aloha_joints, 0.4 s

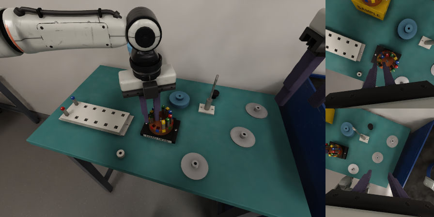R joints 113 57 -87 108 109 -107 54, 404 -269 228, 0 0 -100, 0 -100 0, 60. L joints 99 24 -96 99 98 -87 -87, 438 66 90, 0 0 -100, 32 -95 0, 21. Torso joints 346. Base. Head 5 49. Camera 148 6 462, 66 5 -75, 8 -100 0
[1.724, 0.420, -1.669, 1.730, 1.704, -1.512, -1.513, 0.16, 1.974, 0.986, -1.526, 1.878, 1.910, -1.865, 0.946, 0.47, 0.346, 0.000, 0.000, 0.000, 0.081, 0.849]

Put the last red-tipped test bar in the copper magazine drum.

[1.791, 0.574, -1.643, 1.777, 1.758, -1.577, -1.438, 0.16, 1.973, 0.987, -1.526, 1.880, 1.909, -1.864, 0.947, 0.47, 0.346, 0.000, 0.000, 0.000, 0.081, 0.849]
